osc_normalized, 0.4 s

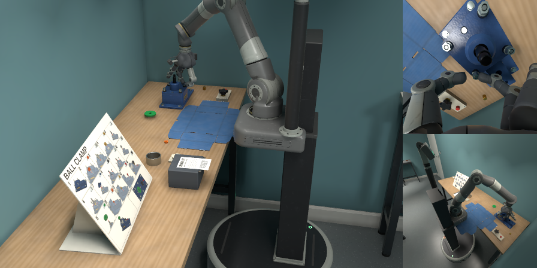R 491 -342 88, 1 -1 -100, 73 -69 1, 23, tips 0 -19 157, 30 125 157, 0 27 163, -30 125 157. Base. Camera -109 1823 953, 21 -87 -45, -97 -23 -1

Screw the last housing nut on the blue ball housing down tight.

[0.283, -0.071, 0.004, 0.000, 0.000, 0.000, 0.86, 0.000, 0.000, 0.000, 0.000, 0.000, 0.000, 0.000, -0.001, -0.003, 0.000, 0.000, 0.000, -0.002, 0.000, -0.004]
